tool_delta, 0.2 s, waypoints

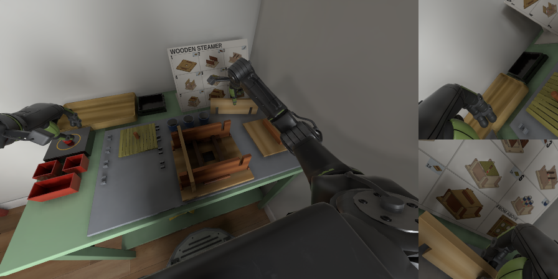R 123 430 597, 17 98 0, 1 0 100, 9, tips 15 34 125, 24 58 126, 6 58 126, -10 40 66, -21 39 59. L -419 327 306, -14 94 31, -1 31 -95, 27, tips 15 -26 124, 23 -67 125, 6 -68 125, -10 -40 66, -22 -39 59. Base. Head -19 51. Camera 521, 0 77 63, 100 0 0

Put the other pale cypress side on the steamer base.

R500500495500500500491t502517493i498491496m499492495r500500497l501500497 L500500500500501501499t500499500i500499500m500500500r500500500l500500500 B500500501 E500500
